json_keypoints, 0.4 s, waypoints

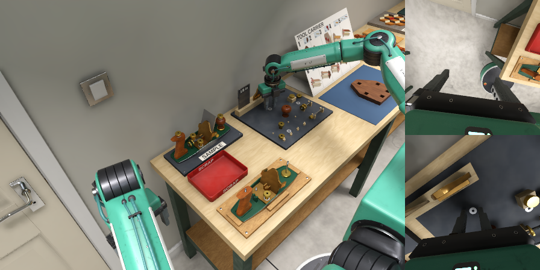R 700 -293 33, 0 1 -100, -41 -91 -1, 28. L 463 528 259, 0 0 -100, 0 -100 0, 110. Base. Camera 90 627 894, 56 -46 -69, -69 -72 -9
{"right": {"points": [699.7, -293.7, 152.8, 709.9, -271.1, 33.0, 690.2, -315.0, 32.7]}, "left": {"points": [463.5, 528.0, 379.5, 463.3, 462.8, 259.6, 463.2, 592.8, 259.4]}, "base": [0.0, 0.0, 0.000]}

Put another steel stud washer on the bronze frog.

{"right": {"points": [699.9, -293.3, 143.7, 709.6, -270.7, 23.8, 690.0, -314.7, 23.6]}, "left": {"points": [463.3, 528.0, 379.4, 463.2, 462.9, 259.4, 463.1, 592.9, 259.3]}, "base": [-0.1, 0.1, 0.000]}
